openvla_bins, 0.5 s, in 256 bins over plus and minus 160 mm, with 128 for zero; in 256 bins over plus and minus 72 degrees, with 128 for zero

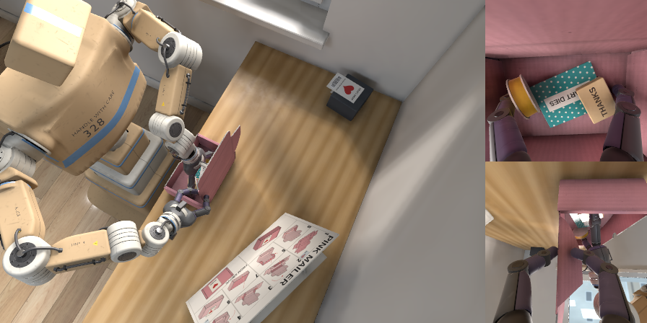R -128 101 1053, 40 -39 83, -86 -48 18, 18, tips 0 -20 144, 0 15 144. L -128 51 1200, 21 46 86, -47 82 -32, 126, tips 0 82 142, 0 -82 142. Base. Camera 1152, 1 -36 -93

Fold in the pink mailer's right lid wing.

99 156 108 109 119 139 146 128 115 129 128 143 129 128 128 128 128 128 128 255 128 130 127 128 124 127 128 128 128
